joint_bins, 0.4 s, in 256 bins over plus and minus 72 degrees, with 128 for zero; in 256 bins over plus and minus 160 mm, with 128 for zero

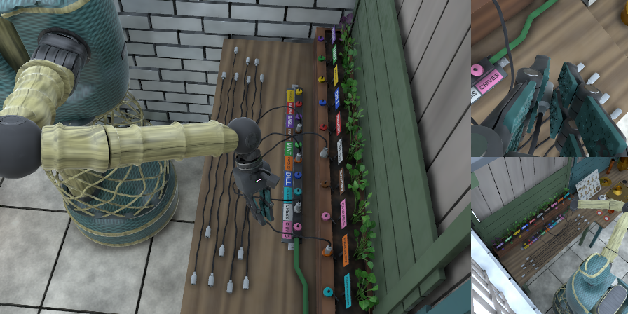R joints 158 58 12 113 82 69 96, 686 -583 225, 26 -42 -87, -84 -54 1, 13. Torso joints 597. Base. Camera 648 -1118 1246, -3 57 -82, 100 6 0

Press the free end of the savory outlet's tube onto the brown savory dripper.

122 131 141 115 161 128 67 0 128 128 128 128
